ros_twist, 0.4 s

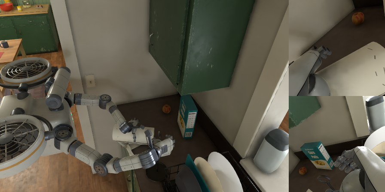R 542 -351 1297, 11 85 -52, 99 -12 1, 52, tips 15 14 124, 21 81 125, 4 80 125, -12 81 122, -28 83 109. L 503 -8 1006, 22 6 -97, -39 -91 -15, 96, tips 15 35 108, 21 -128 108, 4 -129 109, -12 -129 106, -29 -121 88. Camera 249 -1013 2107, 23 76 -60, 96 -29 1

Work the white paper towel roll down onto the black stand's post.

right_twist: {linear: {x: 0.000, y: 0.000, z: 0.000}, angular: {x: 0.00, y: 0.00, z: 0.00}}
right_gripper: {position: 0.052}
right_thumb: {thumb_x: 0.000, thumb_y: 0.000, thumb_z: 0.000}
right_index: {index_x: 0.000, index_y: 0.000, index_z: 0.000}
right_middle: {middle_x: 0.000, middle_y: 0.000, middle_z: 0.000}
right_ring: {ring_x: 0.000, ring_y: 0.000, ring_z: 0.000}
right_little: {little_x: 0.000, little_y: 0.000, little_z: 0.000}
left_twist: {linear: {x: 0.020, y: 0.007, z: -0.088}, angular: {x: 0.00, y: 0.00, z: 0.00}}
left_gripper: {position: 0.096}
left_thumb: {thumb_x: 0.000, thumb_y: 0.000, thumb_z: 0.000}
left_index: {index_x: 0.000, index_y: 0.000, index_z: 0.000}
left_middle: {middle_x: 0.000, middle_y: 0.000, middle_z: 0.000}
left_ring: {ring_x: 0.000, ring_y: 0.000, ring_z: 0.000}
left_little: {little_x: 0.000, little_y: 0.000, little_z: 0.000}
